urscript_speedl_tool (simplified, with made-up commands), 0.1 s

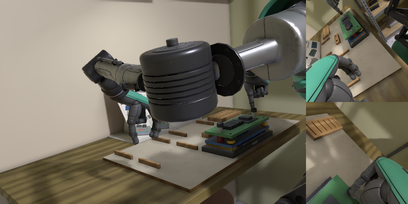R 360 248 1092, -1 100 2, 53 -2 85, 0, tips 13 41 124, 17 50 125, 6 44 69, -10 41 61, -21 40 55. L -42 228 740, 0 100 0, -72 0 -69, 48, tips 15 -15 124, 23 -78 125, 7 -78 126, -10 -40 66, -21 -39 59. Base. Camera 1178, -2 18 98, 100 9 0

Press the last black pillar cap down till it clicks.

right: speedl(in_tool([0.002, 0.000, -0.015, 0.00, 0.00, 0.00]), a=5)
right: rq_move(254)
right: set_thumb([-0.005, -0.025, 0.012])
right: set_index([-0.008, 0.026, 0.011])
right: set_middle([0.000, 0.000, 0.000])
right: set_ring([0.000, 0.000, 0.000])
right: set_little([0.000, 0.000, 0.000])
left: speedl(in_tool([0.000, 0.000, 0.000, 0.00, 0.00, 0.00]), a=5)
left: rq_move(127)
left: set_thumb([0.000, 0.000, 0.000])
left: set_index([0.000, 0.000, 0.000])
left: set_middle([0.000, 0.000, 0.000])
left: set_ring([0.000, 0.000, 0.000])
left: set_little([0.000, 0.000, 0.000])
set_base([0.000, 0.000, 0.00])
